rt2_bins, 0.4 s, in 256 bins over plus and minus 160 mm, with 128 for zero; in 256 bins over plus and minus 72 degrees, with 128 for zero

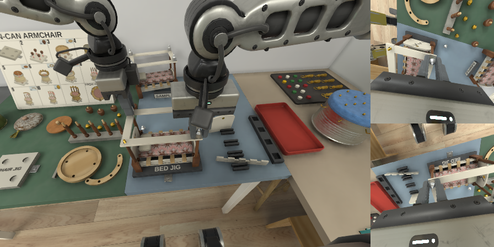R 322 -63 176, 0 0 -100, 2 100 0, 17. L 424 107 175, 0 0 -100, 100 4 0, 17. Base. Head -6 49. Camera 117 -9 444, 66 -7 -75, -11 -99 0

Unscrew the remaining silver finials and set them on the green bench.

0 128 128 128 128 128 153 254 128 128 128 128 128 145 254 128 128 128 128 128
